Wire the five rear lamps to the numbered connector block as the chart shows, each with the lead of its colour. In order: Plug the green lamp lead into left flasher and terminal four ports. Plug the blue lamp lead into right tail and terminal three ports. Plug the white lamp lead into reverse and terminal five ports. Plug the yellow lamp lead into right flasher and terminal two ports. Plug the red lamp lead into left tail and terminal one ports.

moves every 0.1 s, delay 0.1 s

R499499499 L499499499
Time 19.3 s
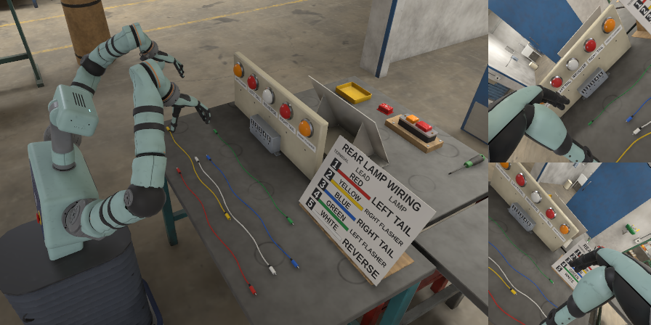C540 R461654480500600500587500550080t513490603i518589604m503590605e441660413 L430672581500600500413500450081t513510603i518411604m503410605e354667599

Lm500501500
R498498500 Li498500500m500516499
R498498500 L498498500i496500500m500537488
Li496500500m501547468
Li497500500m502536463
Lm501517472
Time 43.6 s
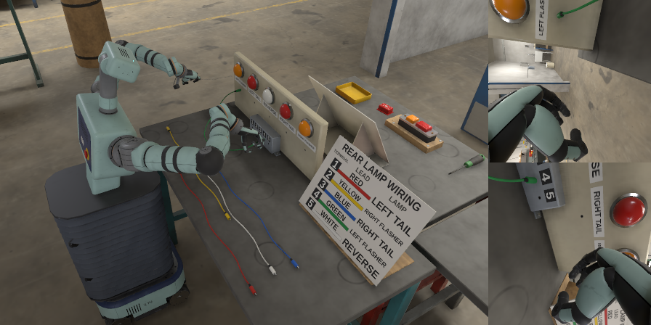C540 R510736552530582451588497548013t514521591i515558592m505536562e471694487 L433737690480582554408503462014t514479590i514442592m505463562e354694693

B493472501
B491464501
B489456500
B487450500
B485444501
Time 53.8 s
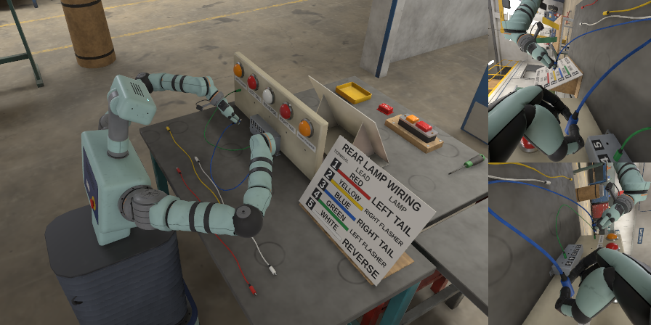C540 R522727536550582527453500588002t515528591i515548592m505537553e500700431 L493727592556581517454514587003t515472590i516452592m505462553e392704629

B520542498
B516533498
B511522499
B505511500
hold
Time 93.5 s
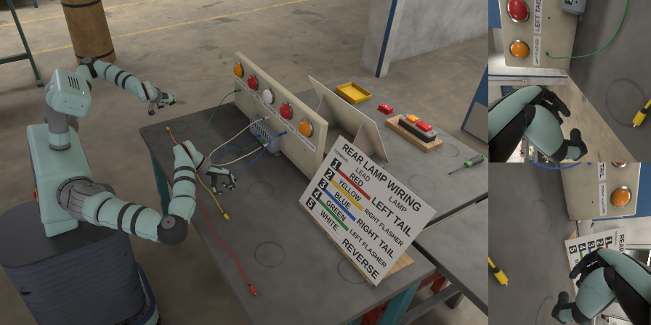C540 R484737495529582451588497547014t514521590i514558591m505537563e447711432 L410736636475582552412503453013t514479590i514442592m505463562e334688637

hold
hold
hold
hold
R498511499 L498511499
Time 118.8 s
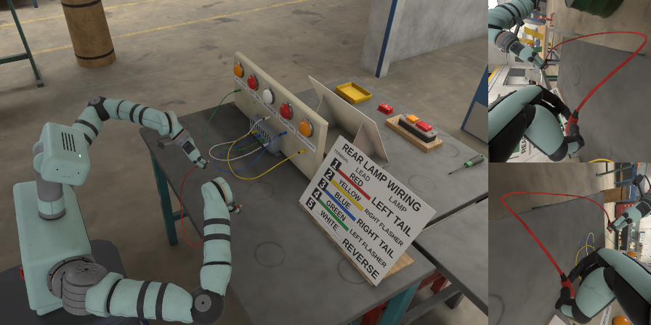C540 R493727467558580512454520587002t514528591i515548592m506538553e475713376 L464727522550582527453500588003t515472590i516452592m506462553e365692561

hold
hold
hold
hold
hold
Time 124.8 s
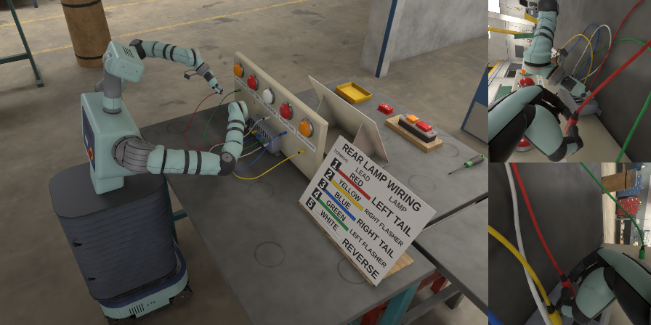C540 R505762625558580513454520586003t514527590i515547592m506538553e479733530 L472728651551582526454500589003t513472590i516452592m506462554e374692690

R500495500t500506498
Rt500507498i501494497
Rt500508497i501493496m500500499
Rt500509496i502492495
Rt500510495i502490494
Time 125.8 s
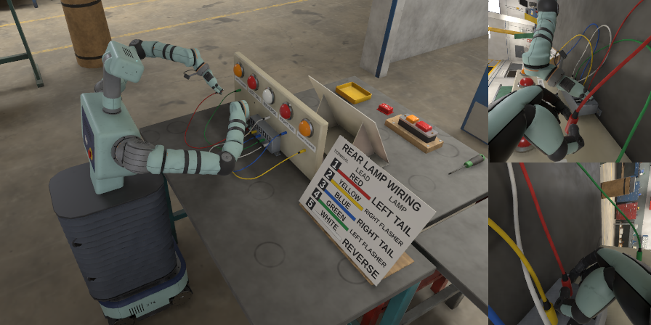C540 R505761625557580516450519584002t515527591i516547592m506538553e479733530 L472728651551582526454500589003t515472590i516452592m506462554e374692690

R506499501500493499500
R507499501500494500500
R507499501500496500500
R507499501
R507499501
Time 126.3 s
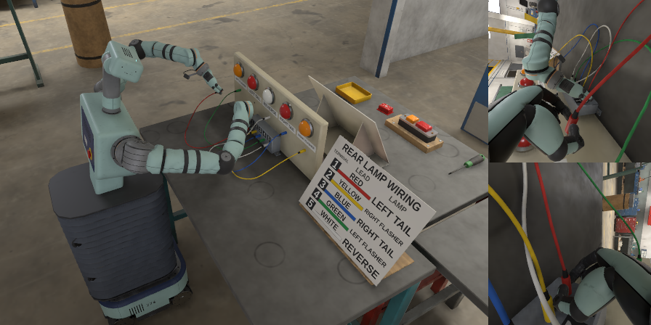C540 R507761626556580522440520578002t519528590i516547591m506538552e479733531 L472728651551582526454500589003t515472590i516452592m506462554e375692690

R505499500
Rt496517490i503484490
R505500499
hold
hold
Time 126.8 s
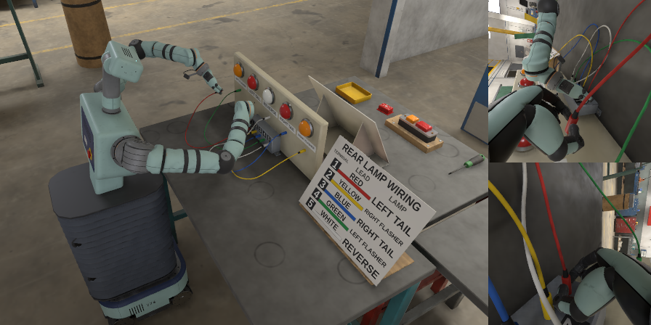C540 R507761626556580522440520578001t519528590i516547591m506538552e479733532 L472727651551582526454500589003t515472590i516452592m506462554e375692690

R502499498
R498498496t497515492i502486492
R497498496t498506497i501493497
Rt501500499i500500499
Rt502498499i500501499
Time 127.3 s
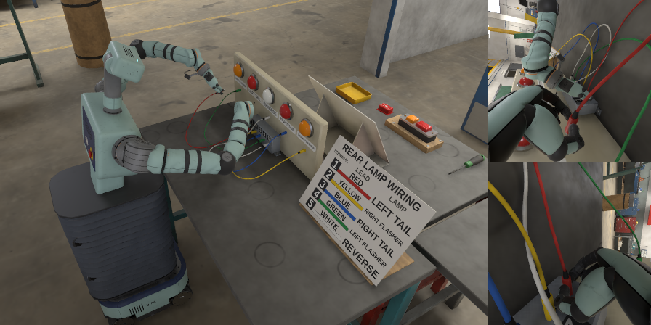C540 R507761626556580522441520578001t517529591i516548592m506538552e479733531 L473728651551582526454500589003t515472590i516452592m506462554e375692690

Rt502498500i500501499
Rt501497500i500501499
Rt500497500i500502499
Rt500496500
R499498498
R494487496
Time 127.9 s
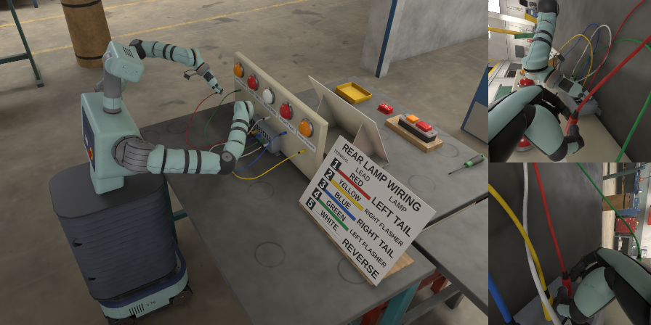C540 R507761626556580522441520578008t518524590i516551591m506538552e479733530 L472728651551582526454500589003t515472590i516452592m506462554e374692690

R488473492
R481464482501502501500t499501501i500501501m500499503
R475460470502506501500t497502501i499502501m500499505
R472459463502508501500t497502500 L506501494
R472461461503509502500t497500499i499503500m500500505 L515505489
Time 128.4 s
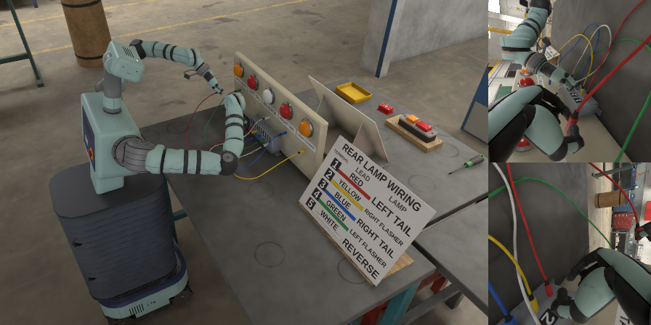C540 R497745616557580521445518582008t517524591i515553591m506537556e482726522 L473728651551582526454500589003t515472590i516452592m506462554e374692690

R479465457504510503500t498497500i499505500m500500505 L524509484
R489469452504512503500 L530512481500499500500t500495498i501506497
R502473448504514503500t499497500m500500503 L533513480t500494498
R512477445505516503500 L534513481501499499500t500493497i501507496m500500499
R516479444505517503500e482487449 L535513487t500492497i501508495
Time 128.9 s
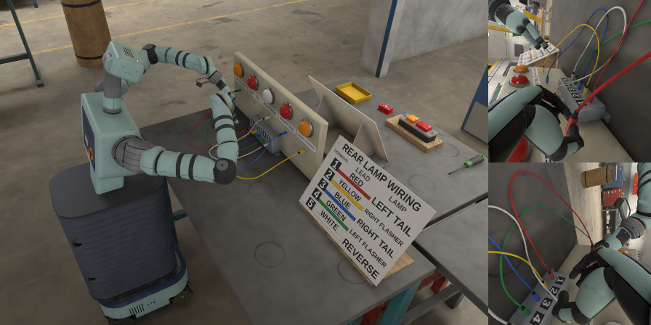C540 R492728590558580514465509593013t514521591i514558591m506537562e481714498 L488735642550583526453500588003t514472590i516452592m506462554e390696685

R516480445505517503500 L536512493t501491496i502509494
R514483455504514502500 L530510501500499499500
R510487467503511502500 L521507506
R505491481 L511503506i498509495
R501496493500502500500
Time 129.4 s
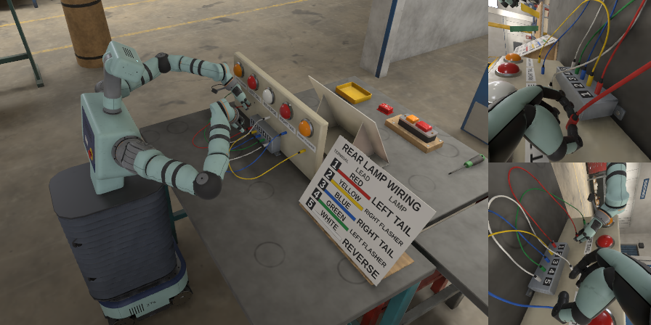C540 R500720566557582506489500599014t514521590i514558591m506537562e469706473 L504741641550582527452500588001t513471590i520453591m506462553e404702676

Lt502494498i497507496
Lt502497499i500505497
hold
hold
L498497500m500500501
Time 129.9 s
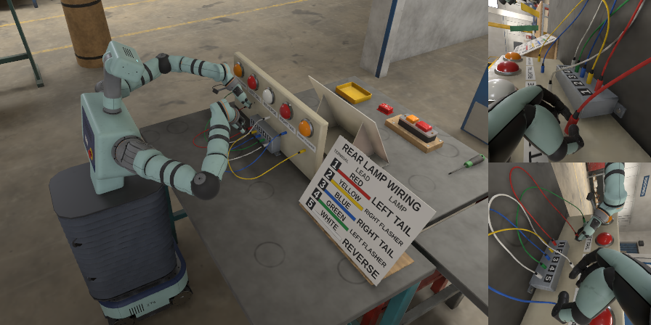C540 R500720565557582506490500600014t514521590i514558591m506537562e468705472 L505741641550582527452500588003t514472591i516452592m506462553e405703675

L498497501
hold
hold
hold
L502499502
L505499505
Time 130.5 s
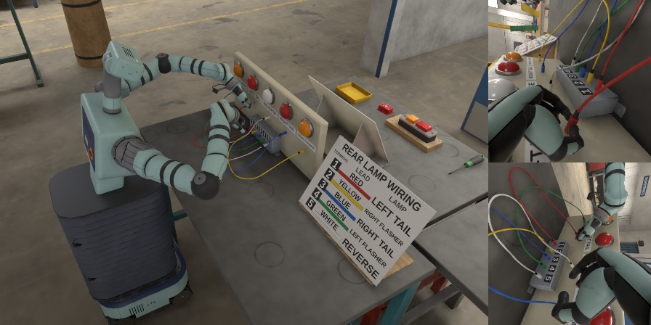C540 R500720565557582506490500600014t514521590i514558591m506537562e468705472 L505740641550582527452500588003t514472591i516452592m506462554e404703675

L506499505
L504498503
L502496501
L500494501
hold
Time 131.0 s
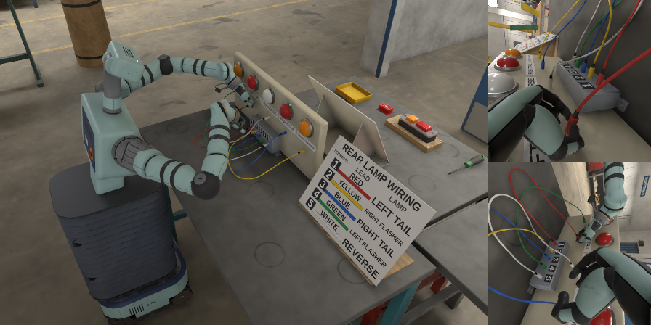C540 R500720565557582506490500599014t514521590i514558591m506537562e468705472 L508741643550582527452500588003t515472591i516452591m506462554e406704674

Lt500494497
R499498501 Lt500493497i501506497m500500499
Lt500492497i501507496
Lt500490496i501509495
L499498501500501500500t501485492i502513491
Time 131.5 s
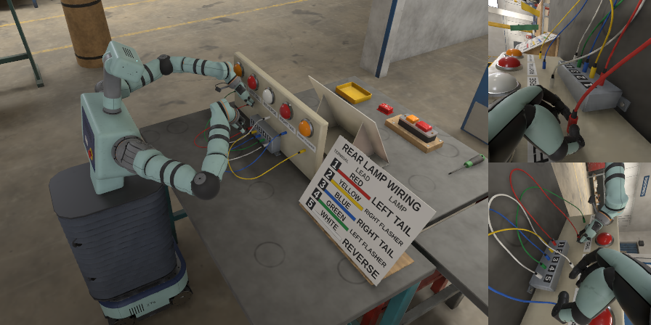C540 R500720566557582506490500599014t514521590i514558591m506537562e468705472 L508740643550582527452500588003t515473591i516452591m506462553e406704674

L500498502500503500500t502482490i504516489
L501499503500505500500
L502499504500506499500
L503500505500507499500t501481489
L504500505500507500500
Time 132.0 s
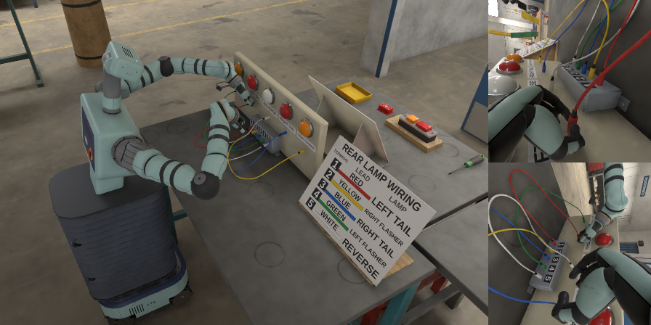C540 R500720565557582506490500599014t514521590i514558591m506537562e468705472 L508740644552582524458500591003t516472591i515452591m506462553e407706673

L504500505500505500500
L504500505500503500500
L504500505500502500500
L505500506
hold
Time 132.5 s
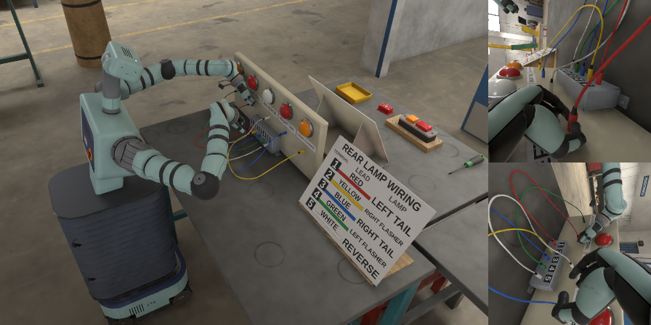C540 R500720565557582506490500600014t514521590i514558591m506537562e468706472 L510740644554582519467500594001t518471591i515452591m506462553e409709671

Lt498483490i504517489
hold
hold
L498498501
L496497499t499487493i503513492e498495502
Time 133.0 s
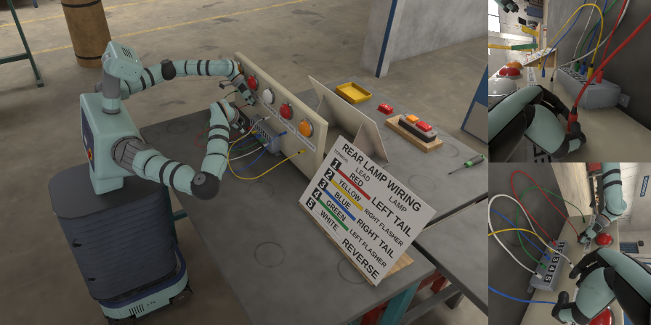C540 R500720565557582506490500600014t514521590i514558591m506537562e469706472 L510740645554582519467500594001t518471591i515452591m506462553e410709671

L496497499t499495498i501505498
L496497499t500501500i500500499
Li500499500
Lt501502499i500498499
Lt501502499i500498499
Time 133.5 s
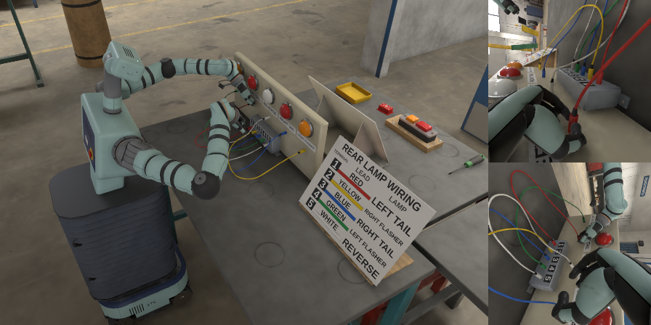C540 R500720566557582506490500599014t514521590i514558591m506537562e468705472 L510739644554582519467500594004t518472591i515451592m506462553e409707672

Lt501503499i500497499
Lt500502500
L497496499t498501500i500498500m500501504
L492485497t497500500m500500505
L484474495500499500500m500500505
L468472495500496500500t498500500m500500505
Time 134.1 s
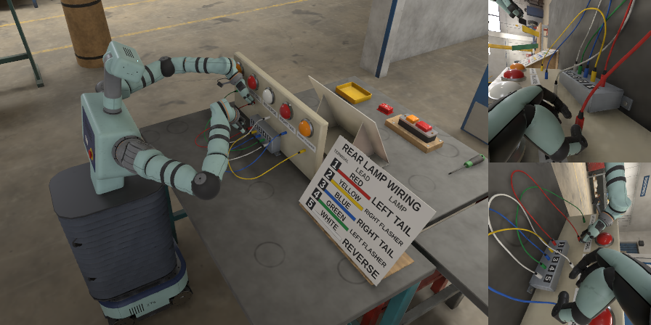C540 R500720566557582506490500599014t514521590i514558591m506537562e468705472 L508735643554582520466500594008t517475590i515447591m506463556e408705673

L453475495500493500500m500501504
L445481496499492500500t499500500m500501504e458474525
L443485500499491500500t499503500i499496500
L446488511499489501500t499504500i499495500
L450490522499487502500
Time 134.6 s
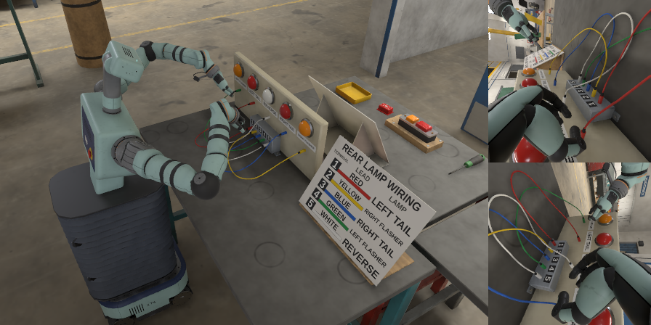C540 R500720566557582506490500599014t514521590i514558591m506537562e468705472 L484725642552581527455500589008t515475590i515446591m506464562e388692685

L452492530500486501500
L454492534500486501500
L455492535500486501500
L456492534500486501500
L464493528500488501500
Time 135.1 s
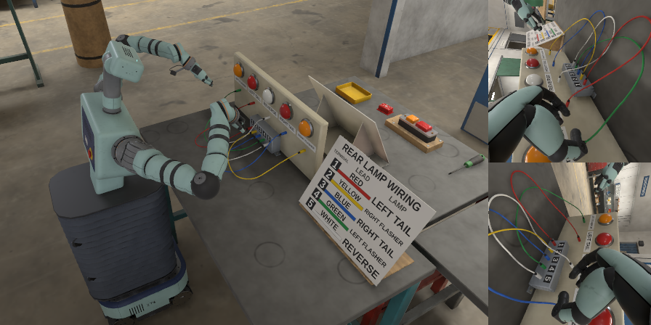C540 R500720566557582506490500599014t514521590i514558591m506537562e468705472 L456721660543581540431500573014t514479590i514442591m506464562e359687692

L475495520500492501500
L487497511500496501500
L495498503
hold
hold
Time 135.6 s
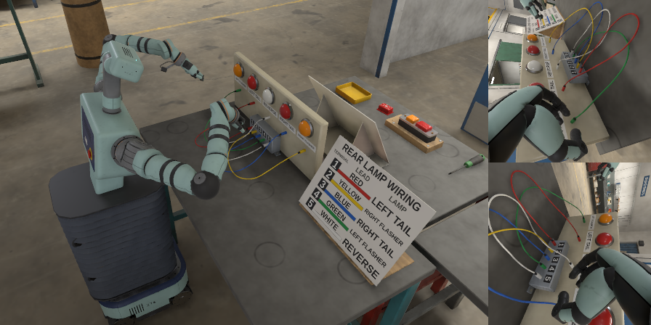C540 R500720566557582506490500599014t514521590i514558591m506537562e468706472 L447719668538582544424500566014t514479590i514442591m506464562e346686691

hold
hold
hold
hold
hold
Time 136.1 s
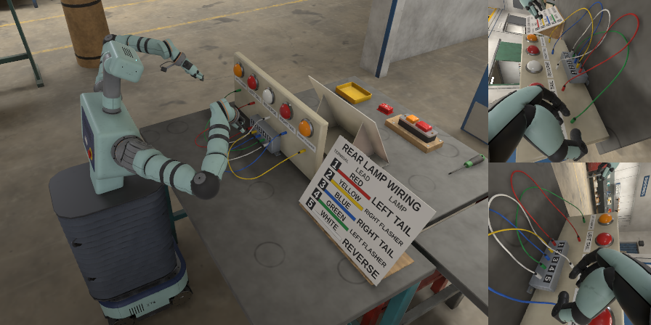C540 R500720566557582506490500599014t514521590i514558591m506537562e468705472 L447719668538582544424500566014t514479590i514442591m506464562e346686691

hold
hold
hold
hold
hold
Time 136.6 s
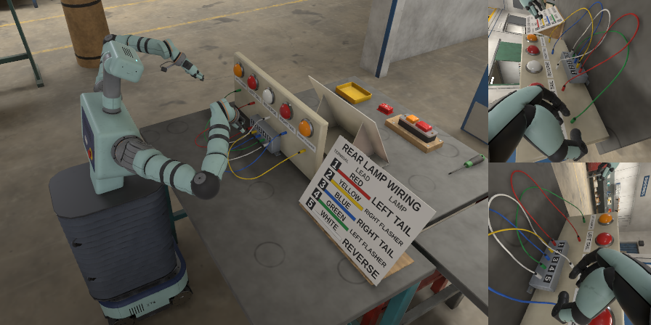C540 R500720566557582506490500599014t514521590i514558591m506537562e468705472 L447719668538582544424500566014t514479590i514442591m506464562e346686691

done
